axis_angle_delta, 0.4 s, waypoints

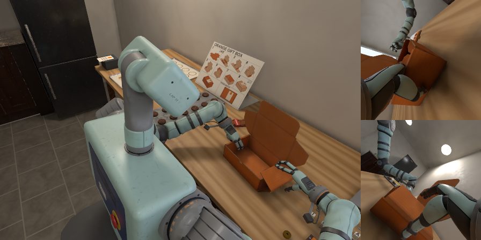R 506 -146 86, 10 72 -68, 9 68 73, 81, tips 13 -10 103, 18 86 105, 3 89 106. L 539 104 21, 31 -20 -93, 11 98 -18, 3, tips 11 -37 101, 18 -52 104, 4 -52 106. Base. Camera -104 -369 757, 45 66 -61, 82 -57 0

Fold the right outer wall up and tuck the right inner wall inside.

right position: 0.4 3.1 0.3; rotation: -0.97 -0.06 -0.24 0.2; thumb: 0.0 0.0 0.0; index: 0.0 0.3 -0.1; middle: 0.0 0.0 0.0
left position: 0.1 0.1 -0.4; rotation: -0.58 -0.80 -0.13 0.2; gripper: 0.0; thumb: 0.4 -2.3 -1.4; index: -0.1 1.6 -0.7; middle: 0.0 1.4 -0.6
base: 0.1 -0.1 0.0
